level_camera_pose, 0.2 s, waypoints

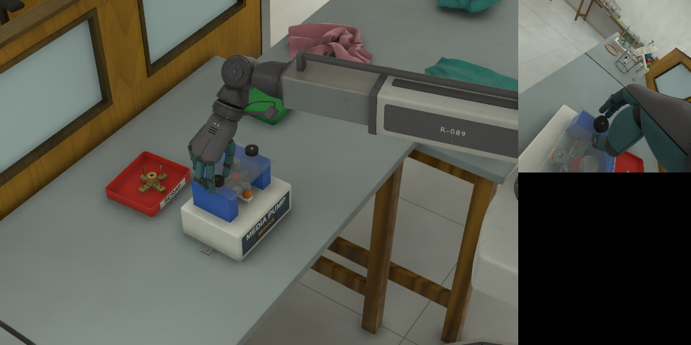R -108 1160 1255, 0 100 2, -61 1 -79, 37, tips 15 22 122, 24 74 123, 7 73 123, -9 31 78, -18 32 70. Base. Camera 1337, -1 67 74, 100 2 0
R473790564500600502439501421037t500500500i500500500m500500500r500500500l500500500 B500500500

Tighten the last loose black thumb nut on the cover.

R473790564500600500526500404035t500501500i500497500m500498500r500499499
